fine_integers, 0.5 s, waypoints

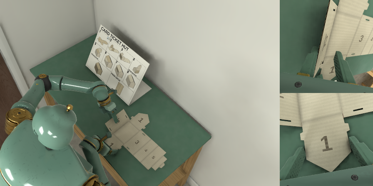R 371 1 17, 56 -4 -83, -6 -100 1, 86. L 488 76 59, -3 -50 -87, -6 -86 50, 32. Base. Camera -84 -545 1483, 46 36 -81, 66 -75 4
37102,122,1680,29737,-842,9175,8624,48769,7596,5906,26152,-859,-203,3179,0,0,0

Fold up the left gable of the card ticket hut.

37058,69,1606,29853,-869,9276,7609,48712,6750,5506,26142,-731,-275,3167,-22,-28,-4
